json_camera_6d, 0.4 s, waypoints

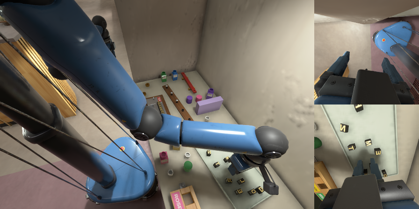R 291 240 522, 5 66 75, 95 -27 17, 23. L -296 -290 925, 6 65 76, 1 76 -65, 94. Base. Camera 629, -6 -66 -75
{"right": {"position": [0.291, 0.240, 0.522], "rotation": [-0.314, -0.704, 0.637, 0.948, -0.271, 0.168], "gripper": 0.023}, "left": {"position": [-0.296, -0.290, 0.925], "rotation": [0.998, -0.050, -0.041, 0.011, 0.758, -0.652], "gripper": 0.094}, "base": [0.000, 0.000, 0.000]}

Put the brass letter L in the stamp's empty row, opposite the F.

{"right": {"position": [0.313, 0.261, 0.513], "rotation": [-0.320, -0.700, 0.638, 0.945, -0.278, 0.170], "gripper": 0.023}, "left": {"position": [-0.296, -0.290, 0.925], "rotation": [0.998, -0.049, -0.041, 0.011, 0.758, -0.652], "gripper": 0.094}, "base": [0.000, 0.000, 0.000]}
